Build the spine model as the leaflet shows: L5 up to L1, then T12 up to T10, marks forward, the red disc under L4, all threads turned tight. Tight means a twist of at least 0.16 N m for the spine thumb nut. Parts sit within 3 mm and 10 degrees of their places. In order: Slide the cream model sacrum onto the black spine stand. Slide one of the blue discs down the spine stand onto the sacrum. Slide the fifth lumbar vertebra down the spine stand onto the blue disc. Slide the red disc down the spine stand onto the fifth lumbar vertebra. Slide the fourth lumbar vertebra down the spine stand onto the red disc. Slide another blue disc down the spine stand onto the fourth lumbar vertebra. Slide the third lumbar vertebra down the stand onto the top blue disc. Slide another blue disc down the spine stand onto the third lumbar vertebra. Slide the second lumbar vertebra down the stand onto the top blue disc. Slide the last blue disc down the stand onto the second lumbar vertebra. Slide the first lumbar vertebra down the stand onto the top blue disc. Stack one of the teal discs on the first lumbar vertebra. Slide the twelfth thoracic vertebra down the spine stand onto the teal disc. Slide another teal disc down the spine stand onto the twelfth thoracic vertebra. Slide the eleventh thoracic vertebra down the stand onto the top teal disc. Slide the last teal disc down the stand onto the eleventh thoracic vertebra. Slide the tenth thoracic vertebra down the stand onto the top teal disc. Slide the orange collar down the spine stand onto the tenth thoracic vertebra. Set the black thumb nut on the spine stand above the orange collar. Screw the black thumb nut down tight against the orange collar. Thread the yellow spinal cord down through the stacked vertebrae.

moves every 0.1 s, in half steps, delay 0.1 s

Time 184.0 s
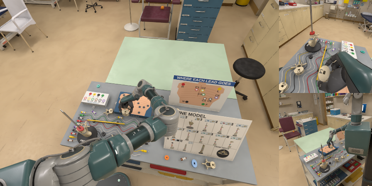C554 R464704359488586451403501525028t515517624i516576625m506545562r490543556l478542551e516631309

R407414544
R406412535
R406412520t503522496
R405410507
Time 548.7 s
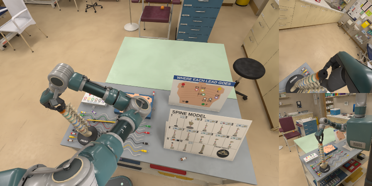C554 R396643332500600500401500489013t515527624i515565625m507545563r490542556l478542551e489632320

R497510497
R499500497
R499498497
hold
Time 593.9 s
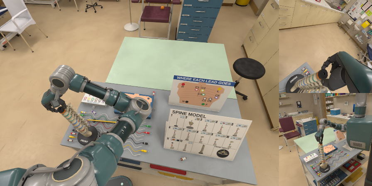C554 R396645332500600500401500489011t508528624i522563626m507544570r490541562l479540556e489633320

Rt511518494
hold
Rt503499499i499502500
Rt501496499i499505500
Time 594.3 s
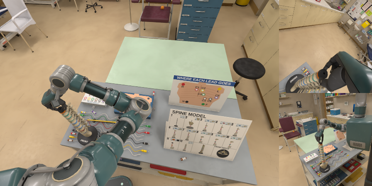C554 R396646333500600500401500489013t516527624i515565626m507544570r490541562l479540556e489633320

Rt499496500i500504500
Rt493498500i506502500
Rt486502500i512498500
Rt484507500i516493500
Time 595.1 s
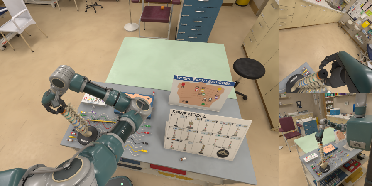C554 R396645332500600500401500489005t499533624i531560626m507544570r490541562l479540556e489633320

Rt515510499i493487496
Ri493488495
Rt515510498
Rt514512497i492487494
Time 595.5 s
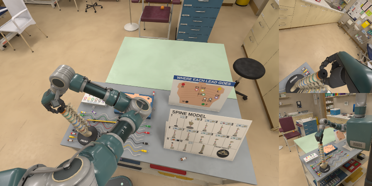C554 R396645333500600500401500489006t504531625i528561626m507544570r490541562l479540556e489633320

Rt513514496i492486494
Rt513515495i493485494
Rt513517494i495484494
Ri496483494
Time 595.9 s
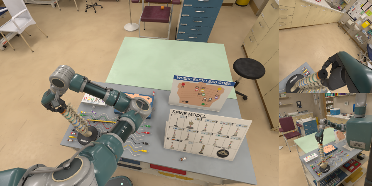C554 R396645332500600500401500489012t510528625i520564626m507544570r490541562l479540556e489633320

Rt510518494i498483494
Rt505500500i498501500
Rt505497500i499504500
Rt505496500i499504500
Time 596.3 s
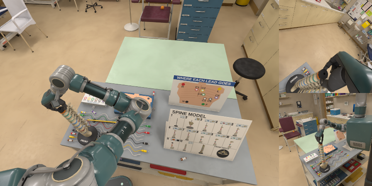C554 R396646332500600500401500489015t513526625i515566626m507544570r490541562l479540556e489633320

R499500497500502500500t498497499i503502499
Rt489501500i510499500
R497500497t484505500i515495500
Rt485508500i514493500
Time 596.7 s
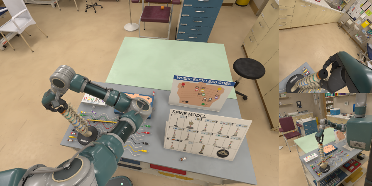C554 R396646332500600500401500490018t508523624i522568626m507544570r490541562l479540556e489633319

Rt494509499i506492499
Rt504513499i497488498
Rt512515498i492484495
Rt514510499i492487496
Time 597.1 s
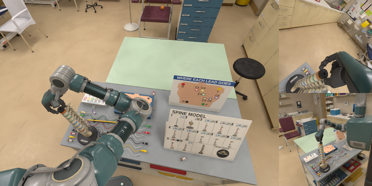C554 R396646332500600500401500490003t500533624i530559625m507544570r490541562l479540556e489634320

Rt514510499
hold
Rt515511498i493488495
Rt516511497i492488494
Rt517512496i492487494
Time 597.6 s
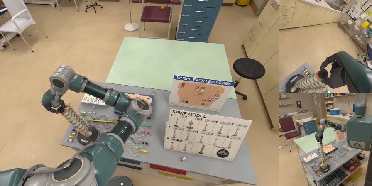C554 R396646332500600500401500489005t501532624i527560626m507544570r490541562l479540556e489634320

Rt518513495i493486494
Rt519515496i495486495
Rt519516496
Rt515516496
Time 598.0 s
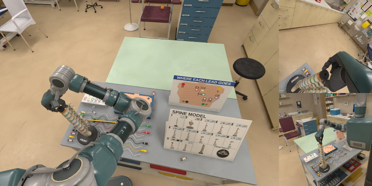C554 R395646332500600500401500489009t502529623i519562626m507544570r490541562l479540556e489634320

Rt514509498i498491497
Rt515499500i497502499
Rt515494501i496507500
Rt511496501
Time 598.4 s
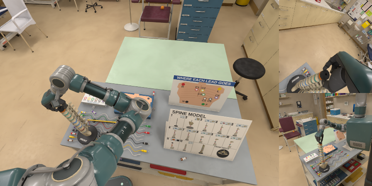C554 R396646332500600500401500489013t512527623i516565625m507544570r490541562l479540556e489634319

Rt502496501i499503500
hold
Rt499500500i501500500
Rt500501500i500501500
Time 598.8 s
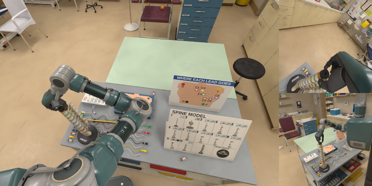C554 R396646332500600500401500490020t516522624i515570626m507544570r490541562l479540556e489634319

Rt499501500m500500502r500500502l500500501
Rm499500502r500498503l500500502
Rt499500500m499500502r500499503
R497494497t499496500i500503500m500500502r500500502l500500502
R497484497m500500502
R497470497r500500501l500499501
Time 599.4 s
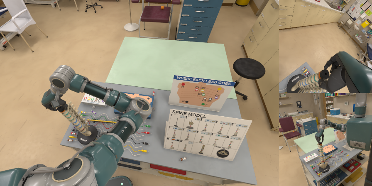C554 R396645332500600500401500490021t515522624i515572626m506544572r490540565l478540558e489633320

R499458497i500501500m500499501
R499458497
R497466497l501500501
R497480497
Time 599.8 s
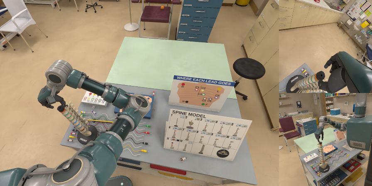C554 R396638332500600500401500490024t515519624i515574626m506543574r490540566l478539559e488630322

R499490497
hold
hold
hold
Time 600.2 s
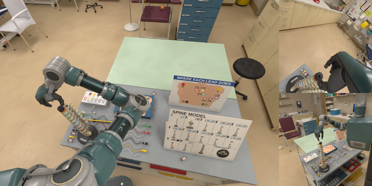C554 R396635332500600500401500490024t515519624i515574626m506543574r490540566l479539560e487629323

Rt500499500i500502500m500500501
Rt500492501i501511501m499501513
Rt500481502i502521501m498512534
Rt500475500i505525499m497541546
Rt500478497i507518497m499555533
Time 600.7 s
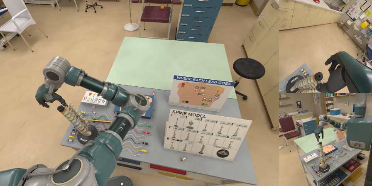C554 R396636332500600500401500490050t515505626i516592627m505549602r490540566l479539560e487629323

Ri506510498m502547514
Rm503526502
hold
hold
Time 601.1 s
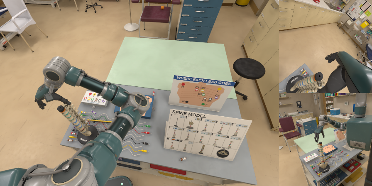C554 R396636332500600500401500490096t515488623i523606624m506605626r490540566l479539560e487629323

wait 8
R497504497t500509501i500492501m500495499
R498508499t500515501i500487501m500490499
R498516499t500516501i500486501m500489500
R499522502t500513500i500488500m500487500
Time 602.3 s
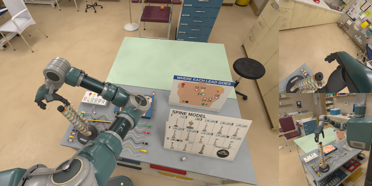C554 R396636332500600500401500490087t515497624i523597625m506601625r490540566l479539560e487629323

R497526501t500514500i500489500m500487500
R497528501t500514500i500490500m500488500
R498528499t500511500i500489500m500488500
R498526499t500503500i500490500m500488500
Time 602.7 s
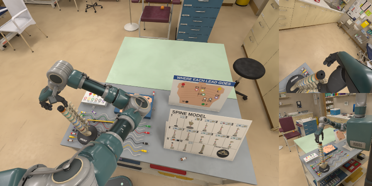C554 R396641333500600500401500490054t515515624i523582626m506585625r490540566l479539560e488631321

R498518499t500502500i500495500m500495500
R497512497t500502500i500497500m500496500
Rt500504500i500497500r500500499l500500499
Rt500501500i500499500r499500500l500499500
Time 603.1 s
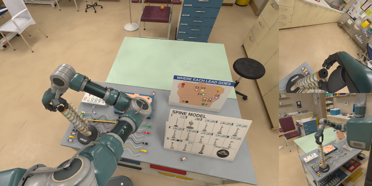C554 R396646334500600500401500490039t515520624i523573626m506575625r490540566l479539560e489633320

Rt501504499i500498499m500498499
Rt500499500i500501500m500499500
R499500497t500499500
hold
Rr501500500
hold
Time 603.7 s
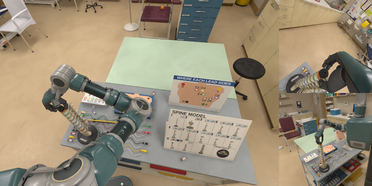C554 R396646334500600500401500490036t515521624i523572626m506572625r490540566l479539560e489633320

hold
Rt500504500i500494500m500495500l500501500
hold
Rt500504500i500494500m500495500
Rt500503500i500494500m500501500
Rt500503501i500499500m500501500
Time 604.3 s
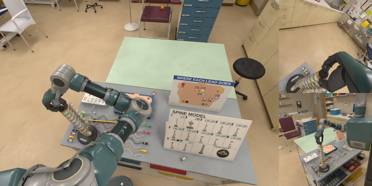C554 R396646333500600500401500490027t515525624i523567626m506568625r491540566l479539560e489633320

Rt500503500
Ri500495498m500498499
Rt501508498i499491498m500494499r500500498l500500498
Rt501510497i499490498m500493498r500500497l501500497
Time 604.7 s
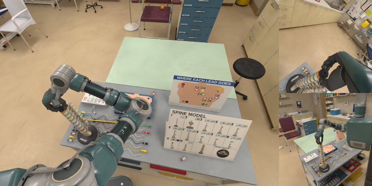C554 R396646333500600500401500490025t515528625i524566626m506569625r491540566l479539560e489633320

Rt501512496i499490497
Rt501515496i499489497m500493498r500500497l501500497
Rt501516495m499493497r500500497
Rt501518494i498488496m499492497l500500498
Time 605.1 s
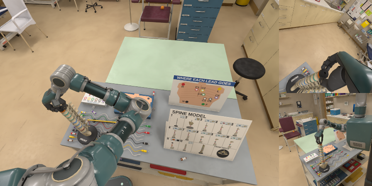C554 R396646334500600500401500490022t515528624i525564626m507567625r491540562l479539556e489634320

Rt502521493i497487495m499491496r499500497l500500498
Rt501518494i497487496m500492497l500500498
Rt501515496i498489497m500493498r500501497l500501498
R498502499t502517494i498488496m500492497l500501498
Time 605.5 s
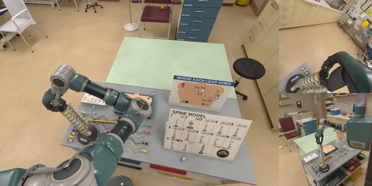C554 R396646333500600500401500490021t515529624i524564626m506566625r490539559l479540553e489634319

Rt501515496i498489497m500493498
R497504497t501516495i498488496m500493497r499501499l500501499
R496506499500502500500t502519494i498487496m500492497l500501499
R498506499500508500500t502522493i498486496m500491497r500501499
R499504497500514500500t502523492m500491497r500502499
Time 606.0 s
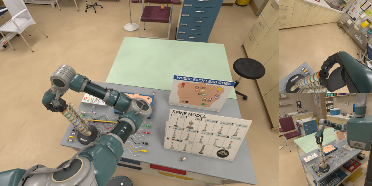C554 R396646333500600500400500490021t515529624i524564625m506566624r490541557l478541552e489634319

R499504497500516500500i498486495
R498504499500514500500
R498504499501514498500
R498504499501516498500
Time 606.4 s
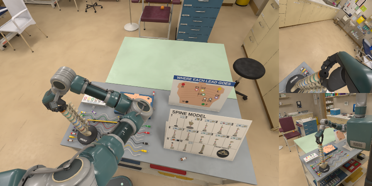C554 R396646333499600500400499500021t514529624i525563625m506566625r490543556l478542551e490634319

R498504499500516500500
R498504499500516500500t506523492
R498504499500516500500
R498504499500514500500
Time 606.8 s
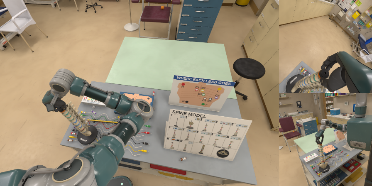C554 R396646333500600500400500510020t512529623i525563625m506566625r490543556l478542551e491635318

R498504499500510500500
R497504501500508500500t509523492i496487496m500490496
R497504501501506498500
R498504499501506498500
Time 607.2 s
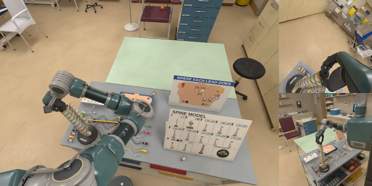C554 R396646333499600500401499517020t511529623i525563625m506566625r490543556l478542551e491635318

R498500499500500500500t511523492
R498500499
hold
hold
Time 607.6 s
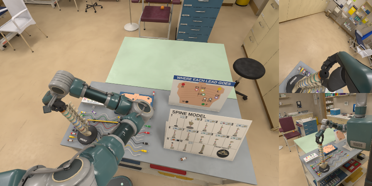C554 R396646333499600500401499517020t511529623i524563625m507566625r490543556l478542551e491635318

Rt512523492i497486495
R498500499t508514496i498491497m500494498
R498498499t501502500i500499500m500499500
R498496499t500499500i500501500m500501500
R498494499t500499500i500502500m500501500
Rt501499500i499502500m500502500
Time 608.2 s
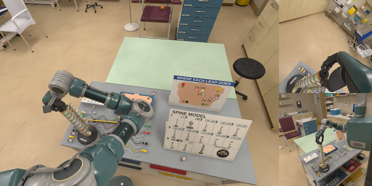C554 R396646333500600500401500517024t511527624i525565626m507568625r490543556l478542551e491635318

Rt500498500i499502500m500502500
R498494495t501493500i499508500m500506500r500499502l500499501
R498488495t502494500i499508499m500504500r500499504l501497503
R498480495t503496500i499505499m500502500r500497505l501498505
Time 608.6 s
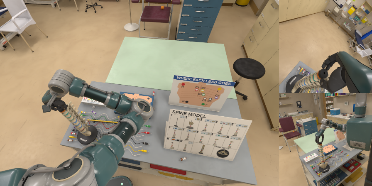C554 R396645333499600500402499517034t512523624i524571626m507572625r490542557l478541552e491634318

R497470497i500501500r500499506l500499503
R499462497i500499500l500500502
R499456497r500501503l500500502
R499460497500498500500i500499500r500500502
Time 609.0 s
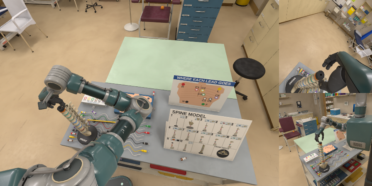C554 R396639333499600500402499517038t514520624i524573625m507573625r490541564l478539556e489632320

R497468497r500500502l501500502
R497480497
Rl500500502
hold
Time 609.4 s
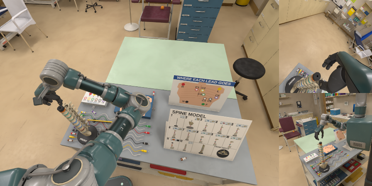C554 R396633333499600500401499517037t514520624i524573625m507573625r490541566l479539558e488628323

Rl500500501
hold
Rt501500501i500501501
Rt501494502i499508502m499493497
Rt500483502i496519502m498479482
Rt500474500i495526499m499472462
Rt500475497i494523496m501482462
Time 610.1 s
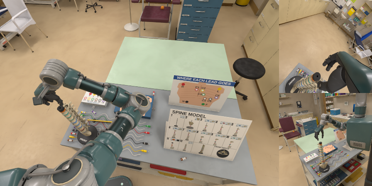C554 R396633333499600500401499517045t515513626i522583628m505562619r490541566l479539560e488628323

Ri495513496m501494472
Ri497505498
Rm500499494
hold
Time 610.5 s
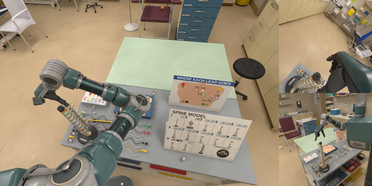C554 R396633333499600500401499517071t515489623i516605624m506544577r490541566l479539560e488628323

hold
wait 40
R499500497500502500500t501502501i500499500
R499500504503506499500t500511501i499494501
R500502515505512498500t500516501i500490501
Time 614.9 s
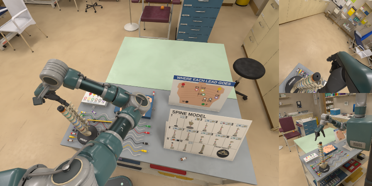C554 R396633333499600500401499517070t515488623i515604624m506543575r490541566l479539560e488628323

R501504529510520496500i500491500
R503508542514530493500t500511500i500493499
R504510555517540490500t500513500i500492499
R503512568519550486500t500514500i500490500
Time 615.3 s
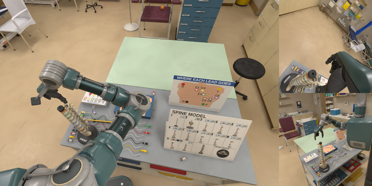C554 R396634340502600506405501530047t515505624i515590626m506543575r490541566l479539560e488627324

R504516581520556482500t500512500i500489500
R507522589522556479500t500509500i500488500
R513534585521546480500t500508500i500488500
R521546577519532484500t500508500i500488500
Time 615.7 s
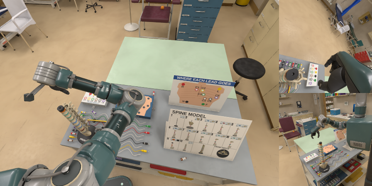C554 R399638359520596517425504566022t515522624i515575626m506543575r490541566l479539560e481624328

R530560564518514488500t500500499i500497499
R539574552518496492500t501510497i501489497m500500498r500500498l500500499
R546588540518474499500t500503500i500496500m500501500r500499500l501500500
R553598530514458503500t500501501i500499501
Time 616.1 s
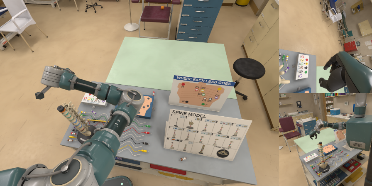C554 R404649371528593525431502572012t515528623i516566624m506543574r490541566l479539559e484627325

R555604518509446504500m500500501r500500501l500500501
R552604510507438503500t501508498i501491498m500500499r500501499l500500499e590494442
R548600504504432501500t500501500i500499500m500499500r500501500l500501500
R545594501499432497500t500505499i500495499m500500499l500500499
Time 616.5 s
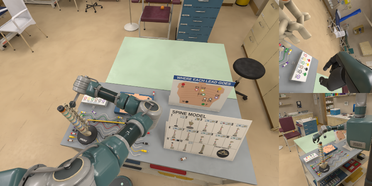C554 R414669376516591539410497544007t515531624i516562625m506544574r490540566l479539559e502630313

R540588497499432493500t499497501i499504501m500500501r500500501l500500501
R535580494500434489500
R536576491499434487500
R539576488499434487500
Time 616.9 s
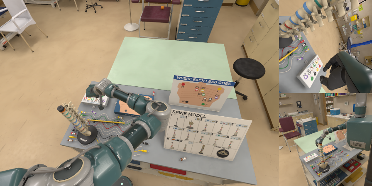C554 R423688376501591541400502498006t515532624i516562625m506543574r490541566l479539560e509626311

R546576482496432488500
R553572476492430488500
R559568470487430488500e468516515
R565564466483432489500
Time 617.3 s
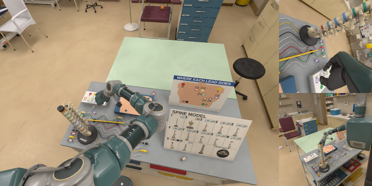C554 R432703373490593536413509452008t515531624i515563625m506544575r490541566l479539560e505630311

R573560463480434485500
R579558459477434482500
R577554458479438478500
R570548459482442480500
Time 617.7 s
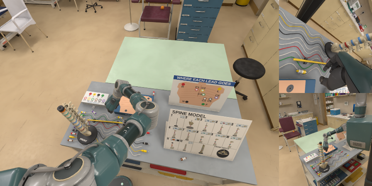C554 R447716366486598517445506417008t515531624i515563625m506544575r490541566l479539560e497633315

R559538466487450480500
R551532471489460480500
R537522478493470484500
R524516484496478490500
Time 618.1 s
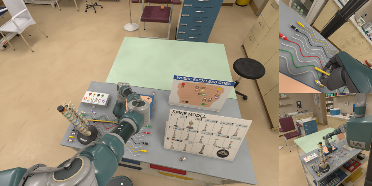C554 R460725359495600502477501403008t515531624i515563625m506544575r490541566l479539560e489635318

R513508490499488493500
R504502495
hold
R499498497
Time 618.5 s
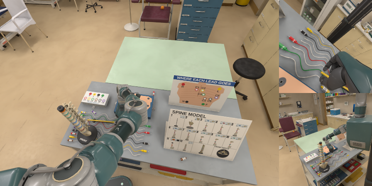C554 R464727357500600500487500401008t515531624i515563625m506544575r490541566l479539560e487636319

hold
R496502494
R491508490
R483520484
R478528480
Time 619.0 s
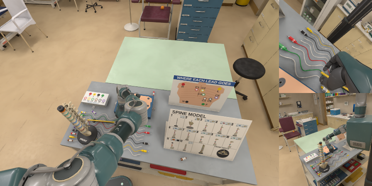C554 R464728356500600500487500401008t515531624i515563625m506544575r490541566l479539560e487636319

R480534479e478516502
R487534484
R493526491
R496518494
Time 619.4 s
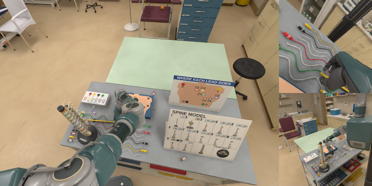C554 R460735353500600500487500401008t515531624i515563625m506544575r490541566l479539560e484639318

R497508497
R499502497
hold
hold
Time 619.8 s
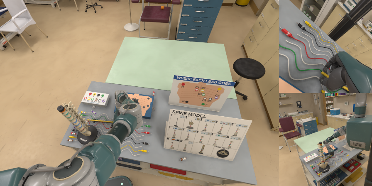C554 R460737353500600500487500401008t515531624i515563625m506544575r490541566l479539560e482641318

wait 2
R499500497
R499504497
R497508497
R497508497
